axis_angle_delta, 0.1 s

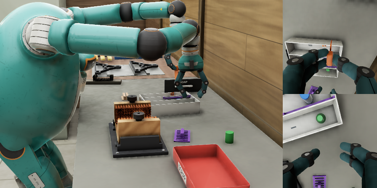R 545 -110 94, 7 1 -100, 99 -16 7, 38, tips 0 -28 145, 12 27 146, -12 27 147. L 530 111 154, -3 -14 -99, 99 10 -5, 4, tips 0 11 145, 12 -11 146, -12 -11 146. Base. Camera 198 -1494 473, 11 96 -26, 99 -12 -1

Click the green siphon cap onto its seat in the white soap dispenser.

right position: 1.1 -5.3 -0.3; rotation: -0.05 0.06 -1.00 6.6; gripper: 3.8; thumb: 0.0 0.0 0.0; index: 0.0 0.0 0.0; middle: 0.0 0.0 0.0
left position: -1.5 -3.1 -1.6; rotation: -0.65 0.76 -0.04 0.2; gripper: 0.0; thumb: 0.0 -2.8 -1.7; index: 0.0 2.6 -1.5; middle: 0.0 2.5 -1.4
base: 0.0 0.0 0.0
